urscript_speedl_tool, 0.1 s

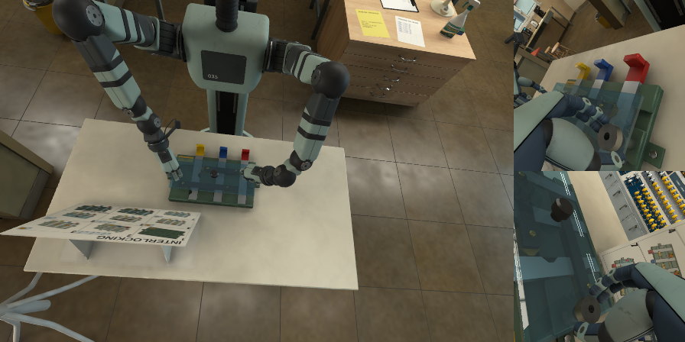R -185 854 368, 0 100 0, 50 0 -87, 34, tips 12 16 105, 20 62 105, 5 63 105, -8 34 55. L 96 853 353, 0 100 0, 86 0 -51, 35, tips 13 -16 104, 20 -63 105, 5 -63 105, -8 -34 55. Base. Camera 923, 12 91 41, 99 -13 0

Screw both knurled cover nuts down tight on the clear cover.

speedl(in_tool([0.000, 0.000, 0.000, 0.00, 0.01, -2.08]), a=5) # right
rq_move(147) # right
set_thumb([0.000, 0.000, 0.000]) # right
set_index([0.000, 0.000, 0.000]) # right
set_middle([0.000, 0.000, 0.000]) # right
set_ring([0.000, 0.000, 0.000]) # right
speedl(in_tool([0.000, 0.000, 0.000, 0.04, 0.00, -2.10]), a=5) # left
rq_move(145) # left
set_thumb([0.000, 0.000, 0.000]) # left
set_index([0.000, 0.000, 0.000]) # left
set_middle([0.000, 0.000, 0.000]) # left
set_ring([0.000, 0.000, 0.000]) # left
set_base([0.000, 0.000, 0.00])
